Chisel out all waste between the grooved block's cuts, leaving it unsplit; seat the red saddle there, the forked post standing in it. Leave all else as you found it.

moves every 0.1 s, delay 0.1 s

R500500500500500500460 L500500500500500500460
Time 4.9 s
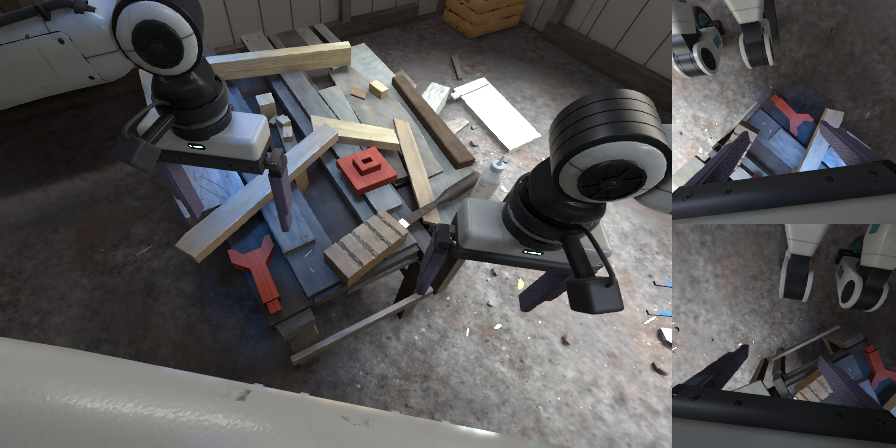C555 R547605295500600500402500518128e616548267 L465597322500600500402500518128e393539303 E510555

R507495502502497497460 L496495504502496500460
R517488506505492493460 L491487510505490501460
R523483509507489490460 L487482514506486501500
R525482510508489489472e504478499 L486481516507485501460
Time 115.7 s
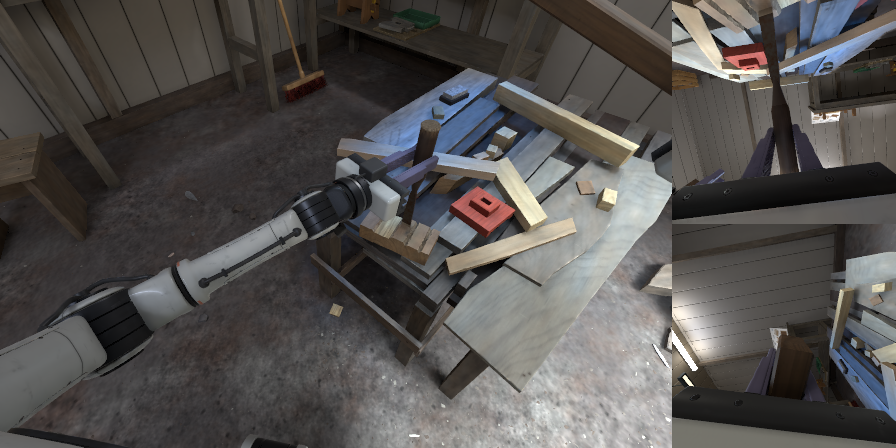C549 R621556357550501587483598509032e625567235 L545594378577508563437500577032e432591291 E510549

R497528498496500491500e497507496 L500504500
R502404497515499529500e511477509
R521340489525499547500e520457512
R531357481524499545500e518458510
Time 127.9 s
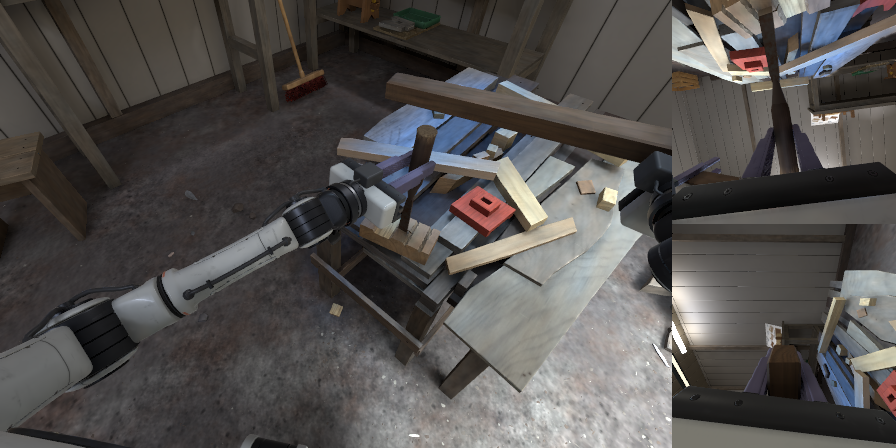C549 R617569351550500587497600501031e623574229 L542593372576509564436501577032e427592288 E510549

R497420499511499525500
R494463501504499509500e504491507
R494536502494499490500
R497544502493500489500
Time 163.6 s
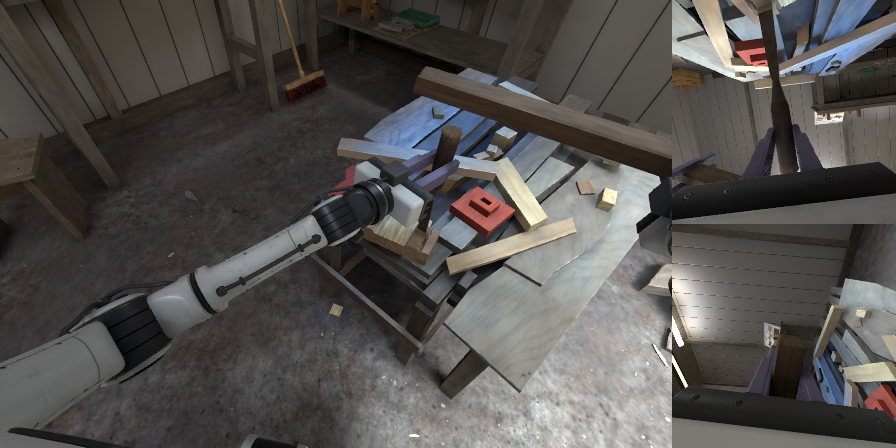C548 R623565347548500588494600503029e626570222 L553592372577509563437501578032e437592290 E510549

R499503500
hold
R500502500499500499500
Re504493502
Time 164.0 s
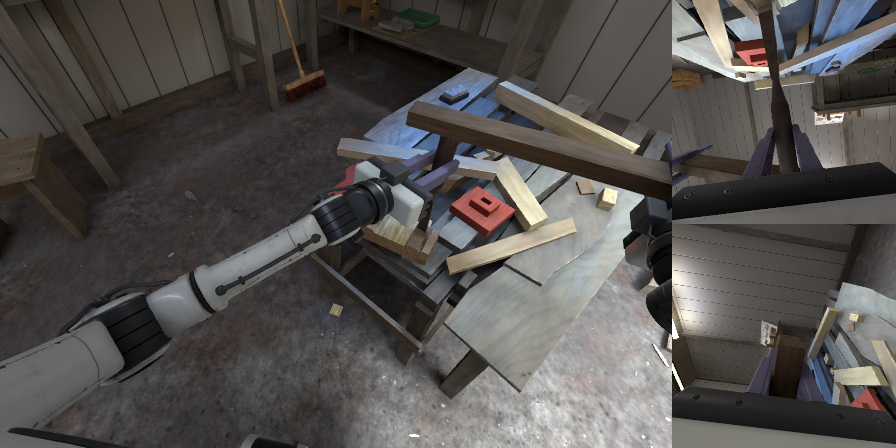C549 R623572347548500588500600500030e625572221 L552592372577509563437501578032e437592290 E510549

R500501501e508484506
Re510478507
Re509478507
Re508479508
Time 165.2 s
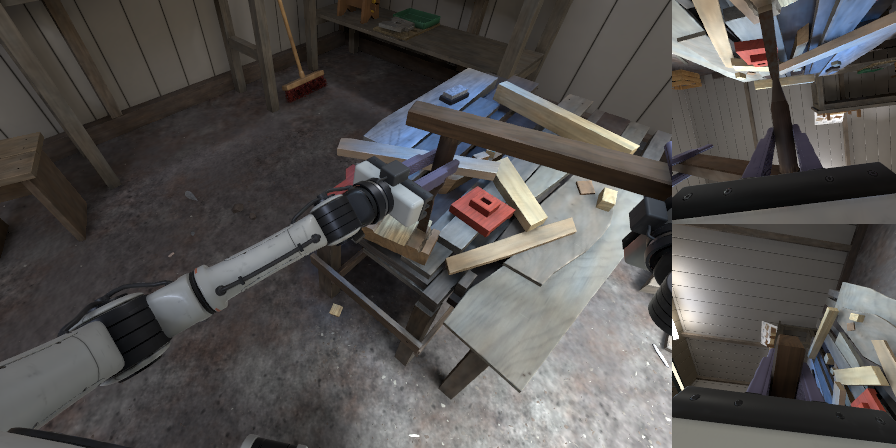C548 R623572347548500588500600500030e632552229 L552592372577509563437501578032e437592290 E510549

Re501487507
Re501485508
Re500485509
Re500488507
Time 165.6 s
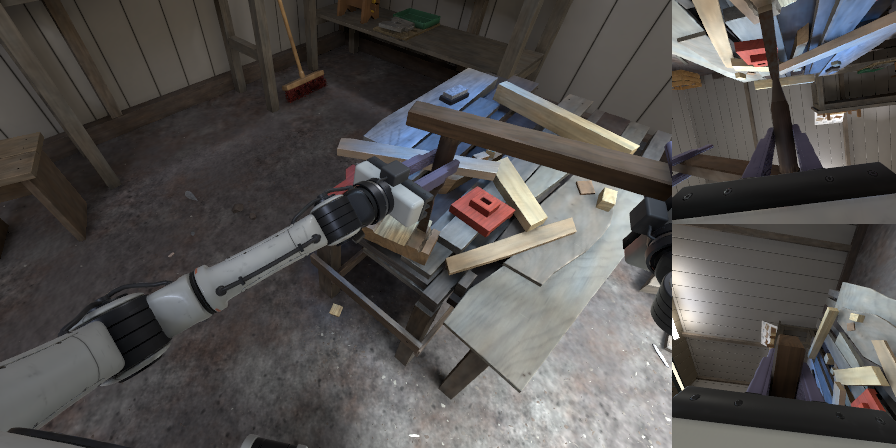C548 R623572347548500588500600500030e633545232 L553592372577509563437501578032e437592290 E510549

hold
hold
hold
R503464499505501509500
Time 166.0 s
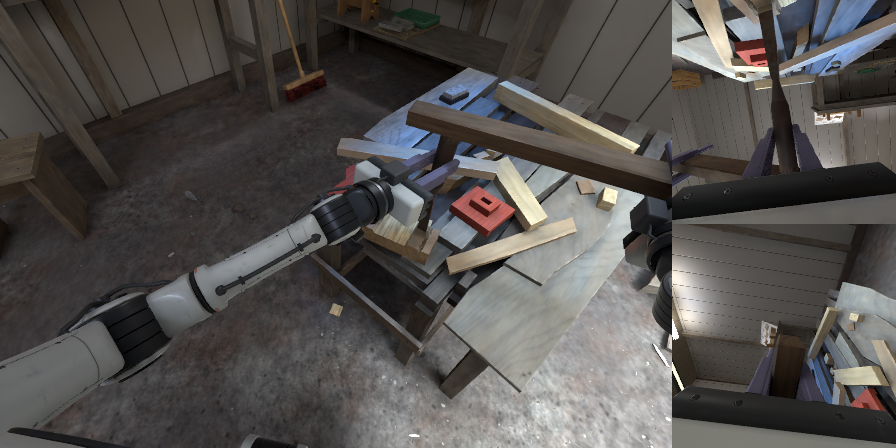C548 R623572347548500588500600500030e633542234 L552592372577509563437501578032e437592290 E510549

R509423497512502522500
R521384490519501536500
R531369483524500544500
R514441490512500521500e501488480
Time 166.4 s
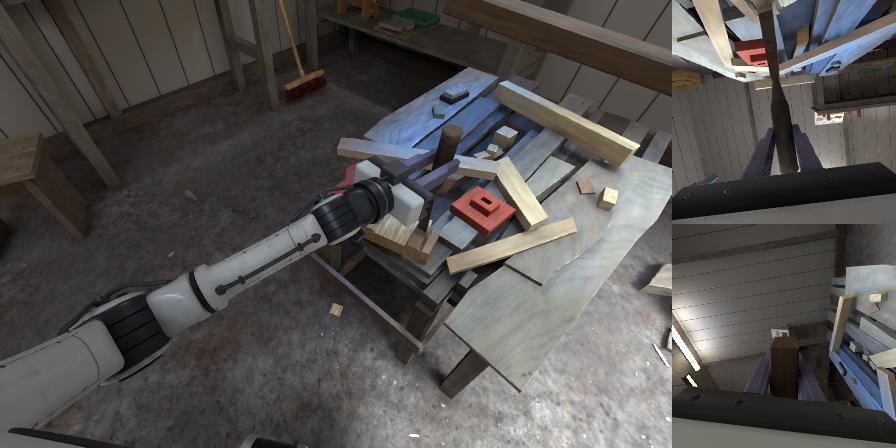C549 R630537344550500587466592519033e635536224 L553592372577509563437501578032e437592290 E510549

R483557509492500485500e499506520
R474639519478500461500e494523546
R483665511473500451500e488539555
R494603500483499469500e490530532
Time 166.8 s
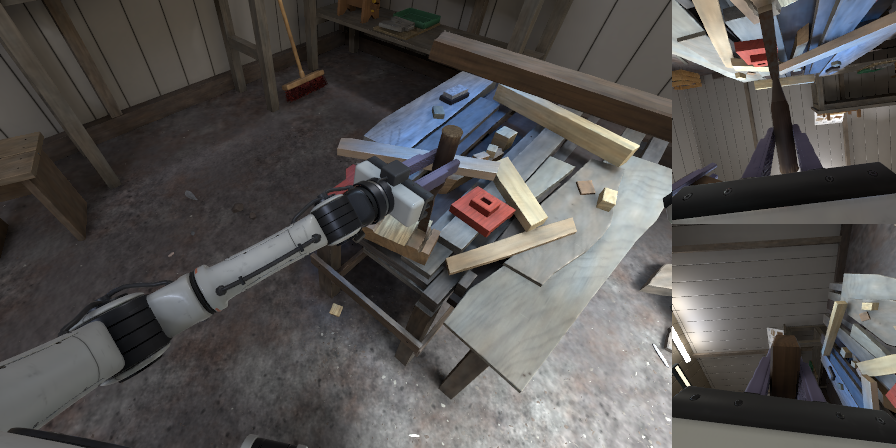C549 R626563347550500587492600505032e634537227 L553592372577509563437501578032e437592290 E510549

R496473498505499509500e503494490
R505376496519499537500e511467460
R521348487524499546500e510466448 L499505500
R526378483521499539500e503479459
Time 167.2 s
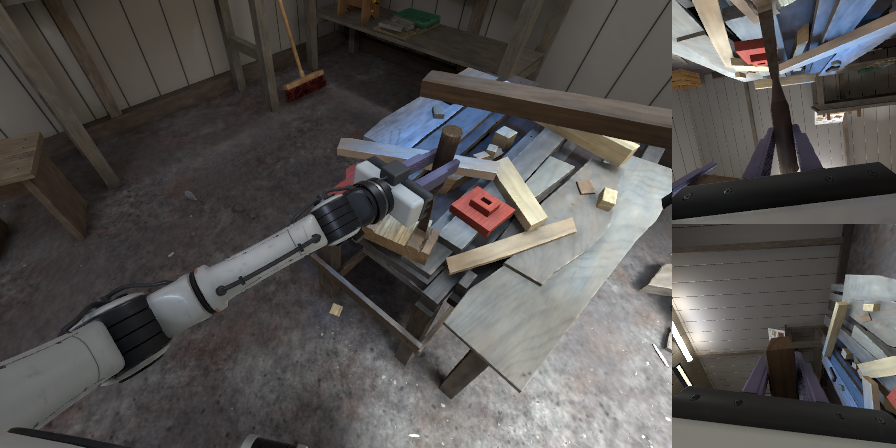C549 R627546346550500587475596515037e634538228 L553592372577509563437501578032e437592290 E510549

R502487497503499506500e500497494
R477593515485500473500e497514532
R476654516475500455500e492531550
R487660506474500451500e486543553
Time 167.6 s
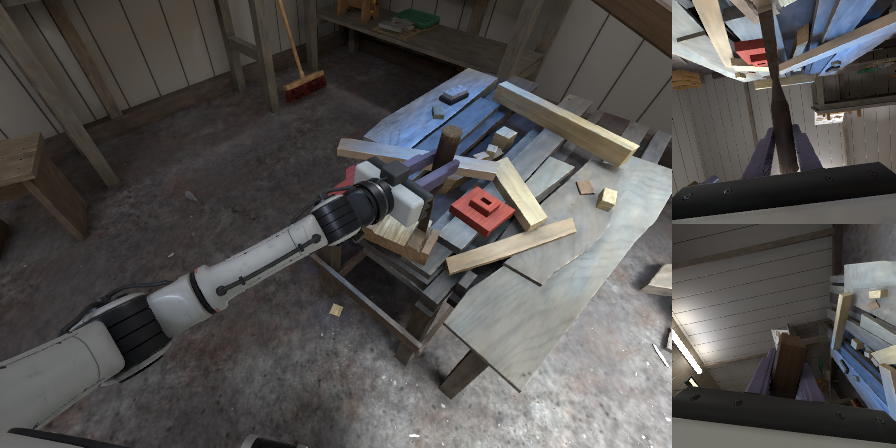C549 R626552346549501587479597511032e635535224 L553592372577509563437501578032e437592290 E510549

R497555498492500484500e495516517
R497430498511499522500e507479478
R496431500509499519500
R494518502496499494500
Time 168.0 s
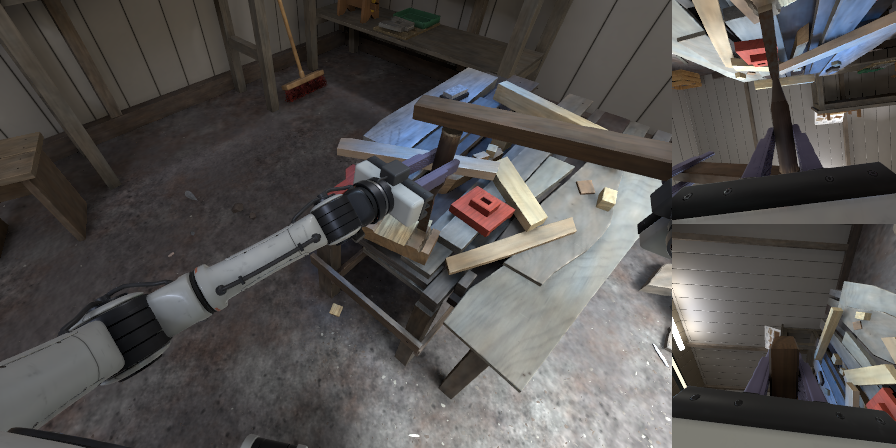C549 R625565347550499587493600505033e634540231 L553592372577509563437501578032e437592290 E510549

R497551503492500487500
R498526500496500493500
hold
R500504500
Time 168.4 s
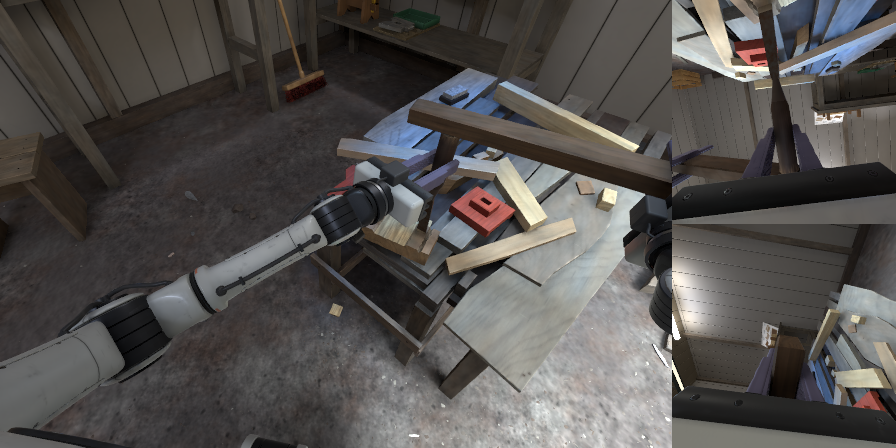C548 R623572347549499587501600501030e633543234 L553593373577509563437501578032e437592290 E510549

R500500500499500499500
R501471500503499507500
R502434499510499519500
R510392495519499534500
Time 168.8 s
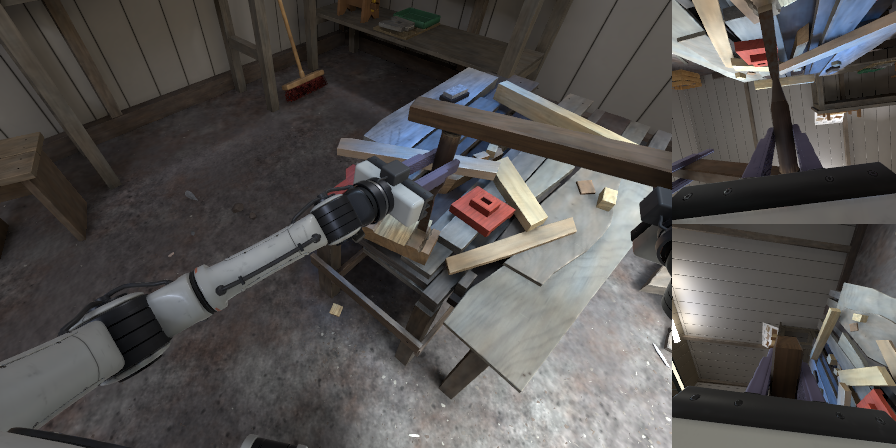C549 R623568347549500587498600501031e633541232 L553592372577509563437501578032e437592290 E510549

R517366491524500543500e505471469 Le499500500
R511419492515500527500
R493536503495499491500
R486629512479500464500
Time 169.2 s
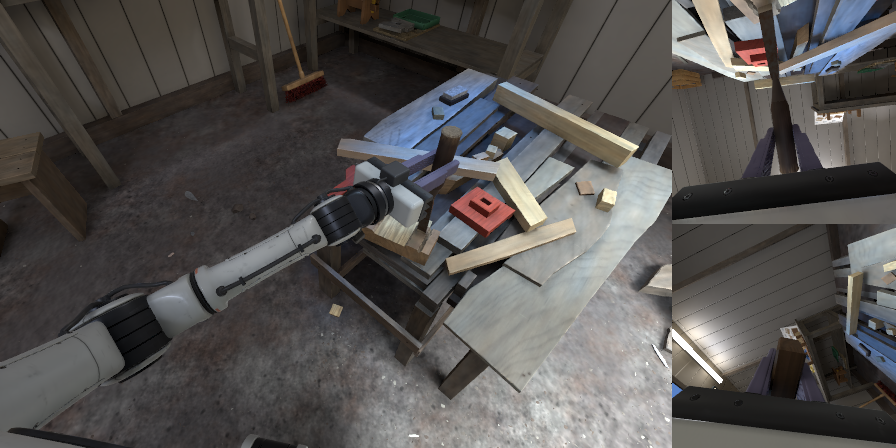C548 R628526344549498587458587525031e635532222 L553593373577509563437501578032e437592290 E510549

R489665508473500452500e490536545
R494626500480500463500
R498500498501499501500
R502390498515499533500
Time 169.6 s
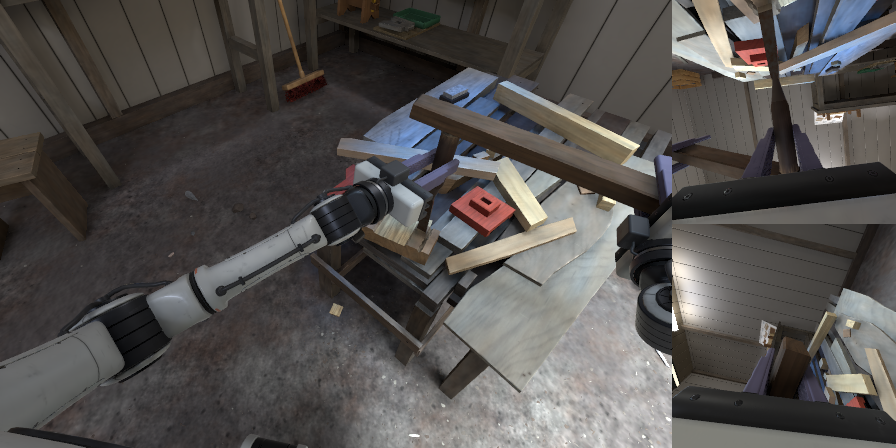C549 R624581347549499587507600497035e632545236 L552593372577509563437501578032e437592290 E510549

R511343493523500544500e510461458 Le499500500
R515359490523499542500e504470471
R504463496507499513500e501492491
R489580507487500478500e498514515
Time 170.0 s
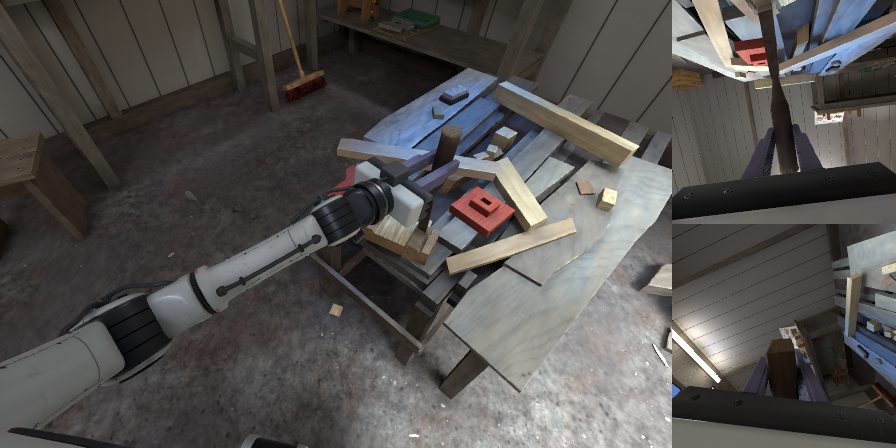C548 R629522344549498587455585527034e635533222 L553593373577508563437501578032e437593290 E510549

R487650511476501458500e494530536
R491668505472500450500e487542549
R496582499487499475500
R497446498509499517500
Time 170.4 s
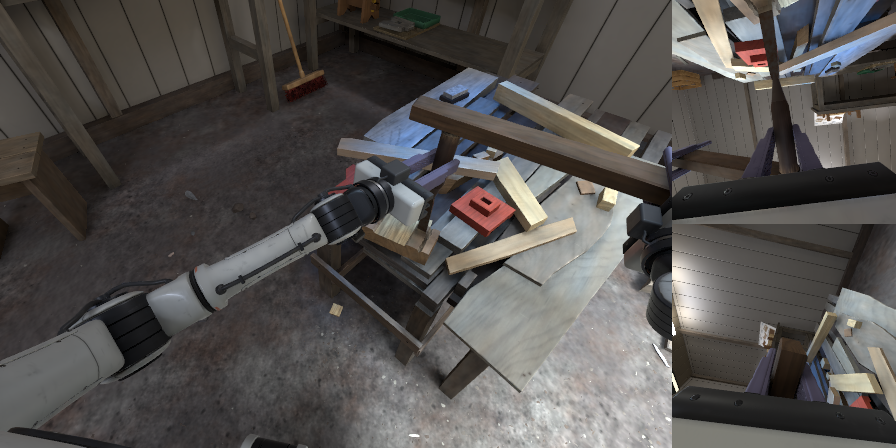C549 R624581347549500587509599495036e632543234 L552593372577509563437501578032e437592290 E510549

R505360497521500541500
R514346491524499546500e507464461 Le500500501
R512395491519498533500
R497511501499499499500
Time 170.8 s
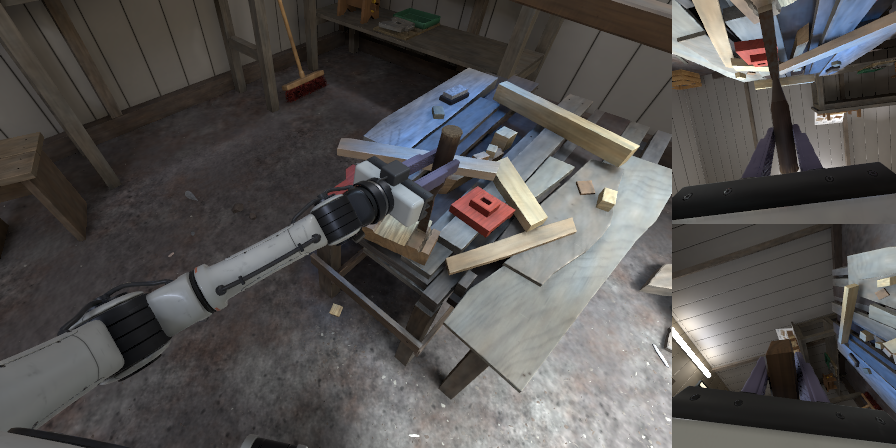C549 R628527344549498587459588525036e635534223 L553592372577509563437501578032e437592290 E510549

R487613511482501469500
R487662510474500453500e492535541
R493649502476499455500e487536545
R498526498496499492500
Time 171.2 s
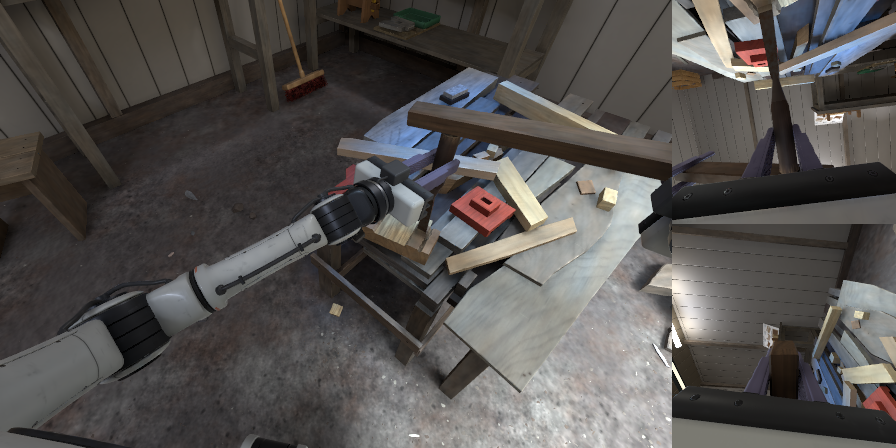C549 R624573347548500587502600499031e634540231 L552592372577509563437501578032e437592290 E510549

R497421498511500525500
R496444499507500514500
R496528501495499491500e497506510
R500549502493500488500
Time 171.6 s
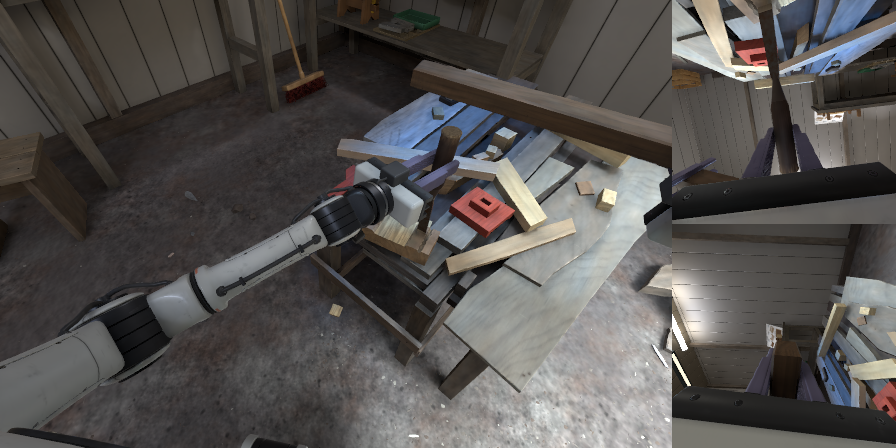C548 R623560347548499588491599506031e634540230 L553593373577508563437501578032e437592290 E510549

hold
R499503500499500499500
hold
R498500501
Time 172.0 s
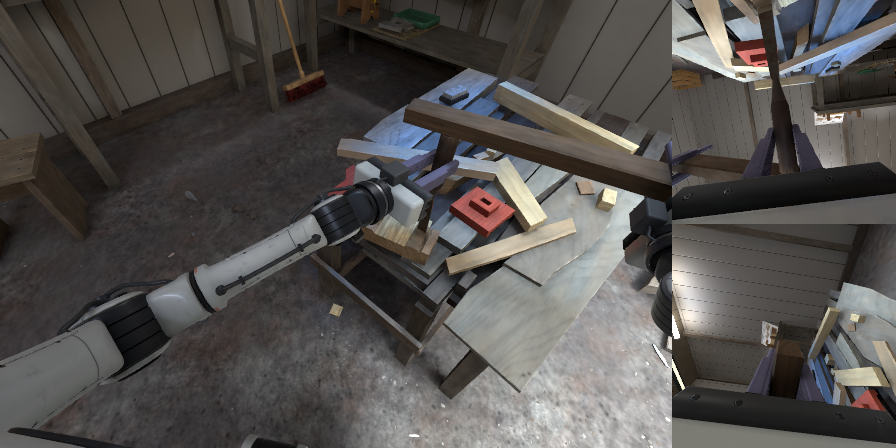C548 R623573347548499588500600501030e633543234 L552593373577509563437501578032e437592290 E510549

R488490507
R475482514499500499500
R463485520
R457491523502499503500e482504543
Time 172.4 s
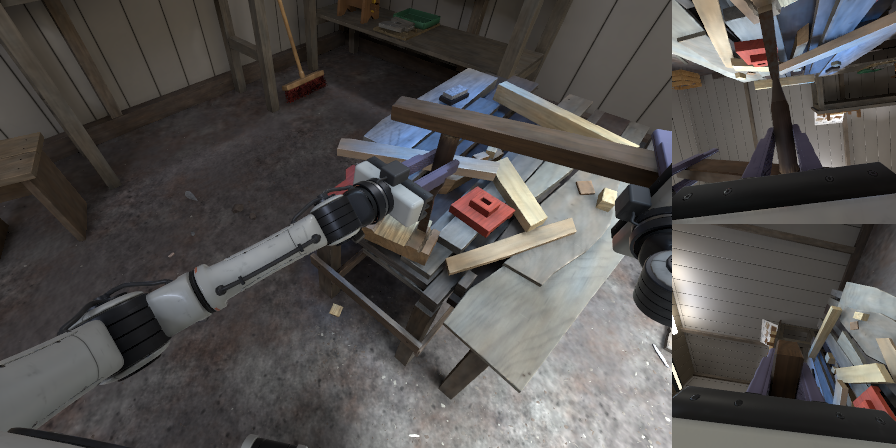C549 R616568351549500587503600498030e632542238 L553593372577509563437501578032e437592290 E510549

R455496524502499504500
R457498523
R469509516
R483518509501498502511
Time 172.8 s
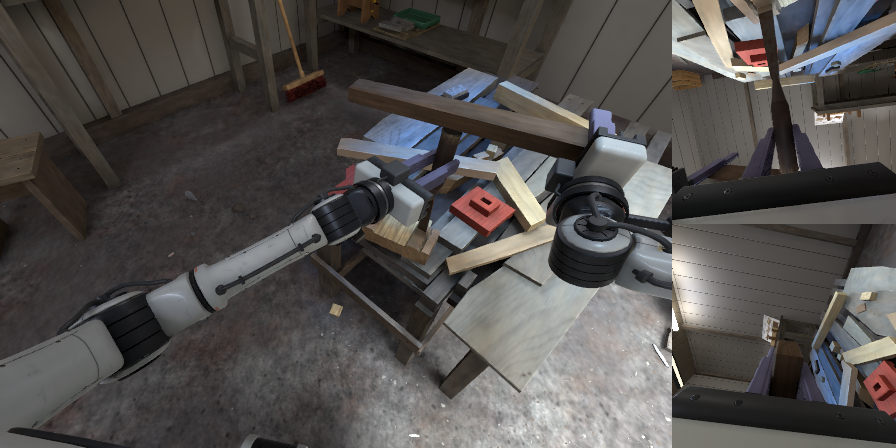C549 R597567361549500587502600499030e623545257 L553592372577509563437501578032e437592290 E510549

R494514503
hold
hold
R501502500500500501500
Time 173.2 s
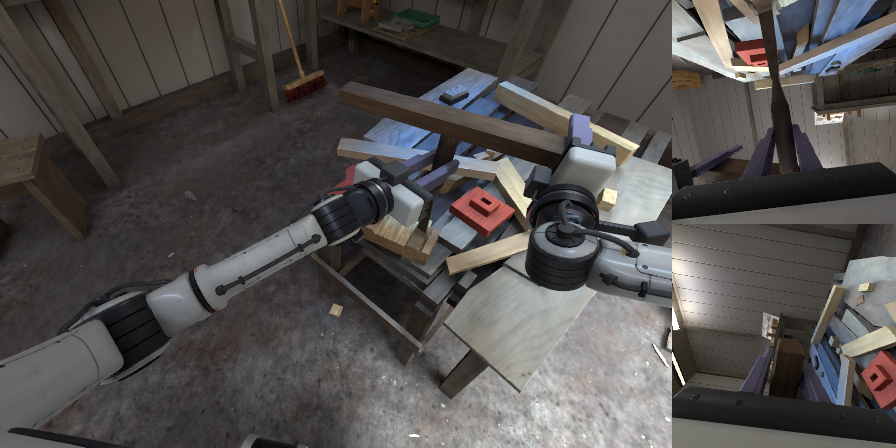C548 R595572362548500588501600500041e620548261 L553593372577509563437501578032e437592290 E510549

hold
R501501502
R501501507
R502501513500501500500
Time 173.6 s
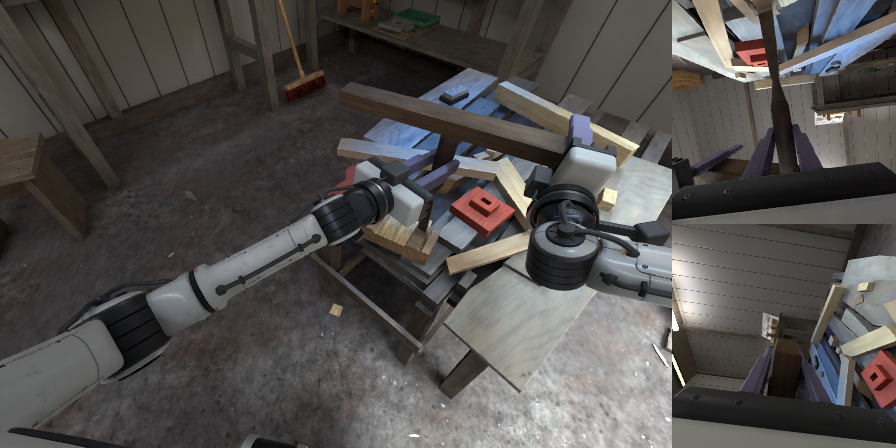C548 R595572363548500588500600500041e620548261 L553593372577509563437501578032e437592290 E510549

R502500516500502500500e492498511
R502500515e493496510
R502500509e496499505
R501501503
